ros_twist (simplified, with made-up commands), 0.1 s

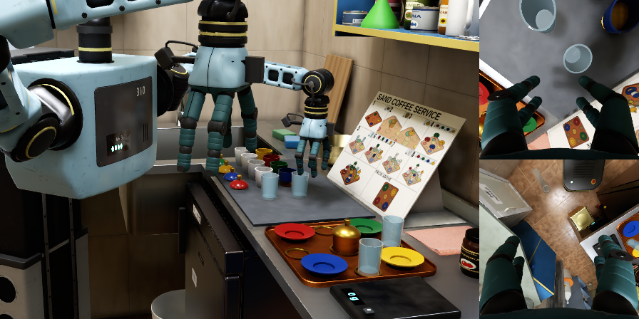R 423 -265 335, 0 0 -100, 0 100 0, 112, tips 19 -66 131, 19 66 131, -19 66 131, -19 -66 131. L 358 502 104, 0 0 -100, 11 99 0, 56, tips 19 36 131, 19 -36 131, -19 -36 131, -19 36 131. Base. Camera 709 -939 526, -35 90 -27, 93 37 3

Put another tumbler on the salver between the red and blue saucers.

right_twist: {linear: {x: 0.000, y: 0.000, z: 0.000}, angular: {x: 0.00, y: 0.00, z: 0.00}}
right_gripper: {position: 0.112}
right_thumb: {thumb_x: 0.000, thumb_y: 0.000, thumb_z: 0.000}
right_index: {index_x: 0.000, index_y: 0.000, index_z: 0.000}
right_middle: {middle_x: 0.000, middle_y: 0.000, middle_z: 0.000}
right_ring: {ring_x: 0.000, ring_y: 0.000, ring_z: 0.000}
left_twist: {linear: {x: -0.069, y: 0.055, z: -0.044}, angular: {x: 0.00, y: 0.00, z: 0.00}}
left_gripper: {position: 0.056}
left_thumb: {thumb_x: 0.000, thumb_y: 0.000, thumb_z: 0.000}
left_index: {index_x: 0.000, index_y: 0.000, index_z: 0.000}
left_middle: {middle_x: 0.000, middle_y: 0.000, middle_z: 0.000}
left_ring: {ring_x: 0.000, ring_y: 0.000, ring_z: 0.000}
cmd_vel: {linear: {x: 0.000, y: 0.000}, angular: {z: 0.00}}
